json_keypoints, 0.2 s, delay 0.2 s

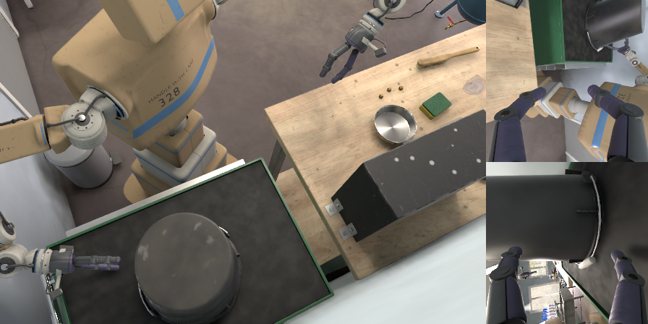R 228 -500 92, 82 51 -26, -22 -14 -97, 126, tips 0 -74 147, 0 74 147. L 448 224 236, -17 -73 -66, -39 -57 73, 60, tips 0 39 146, 0 -38 146. Camera 532 -463 1089, -16 36 -92, 85 53 5
{"right": {"points": [129.6, -562.2, 123.7, 243.8, -490.4, 162.9, 211.5, -510.6, 21.9], "thumb": [0.0, -74.3, 146.5], "index": [0.0, 73.8, 146.6]}, "left": {"points": [468.3, 311.2, 315.4, 432.0, 200.9, 265.2, 463.3, 246.3, 206.9], "thumb": [0.0, 38.5, 146.4], "index": [0.0, -38.4, 146.4]}}

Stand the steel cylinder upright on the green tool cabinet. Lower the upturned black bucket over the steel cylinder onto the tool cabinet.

{"right": {"points": [79.1, -562.9, 130.2, 189.9, -491.6, 178.6, 166.3, -506.5, 35.7], "thumb": [0.0, -74.2, 146.6], "index": [0.0, 74.2, 146.4]}, "left": {"points": [467.6, 311.8, 315.4, 431.2, 201.4, 265.5, 462.6, 246.8, 207.0], "thumb": [0.0, 38.4, 146.3], "index": [0.0, -38.8, 147.0]}}
